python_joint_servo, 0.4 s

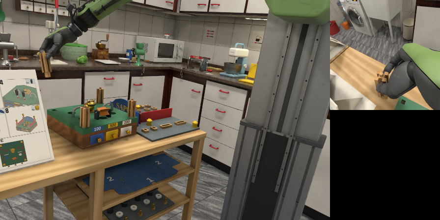R joints -49 82 45 24 172, 293 -774 1095, 59 27 -76, 16 -96 -22, 5, tips 18 34 124, 18 64 125, 7 45 63, -10 43 56. Torso joints 921. Base. Camera 828 141 1225, -80 -54 -28, -58 80 12
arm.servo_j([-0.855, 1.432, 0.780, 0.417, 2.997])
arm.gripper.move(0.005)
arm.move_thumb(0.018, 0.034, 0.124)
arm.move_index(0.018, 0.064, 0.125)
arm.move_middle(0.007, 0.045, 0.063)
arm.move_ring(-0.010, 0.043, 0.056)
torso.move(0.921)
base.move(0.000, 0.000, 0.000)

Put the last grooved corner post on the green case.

arm.servo_j([-0.897, 1.387, 0.919, 0.066, 3.002])
arm.gripper.move(0.000)
arm.move_thumb(0.021, 0.060, 0.113)
arm.move_index(0.021, 0.036, 0.113)
